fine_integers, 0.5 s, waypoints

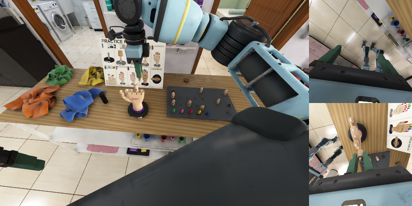R 543 -125 1055, 0 0 -100, 89 -46 0, 17. L 328 263 1032, 0 0 -100, 0 -100 0, 110. Base. Head -24 51. Camera 180 -31 1313, 57 -26 -78, -41 -91 0
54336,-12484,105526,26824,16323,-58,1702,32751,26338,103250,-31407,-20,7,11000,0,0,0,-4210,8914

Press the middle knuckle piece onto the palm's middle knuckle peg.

55262,-7968,105526,26969,16109,72,42,32690,26255,103237,-31419,-16,0,11000,-3,-25,3,-4306,8913
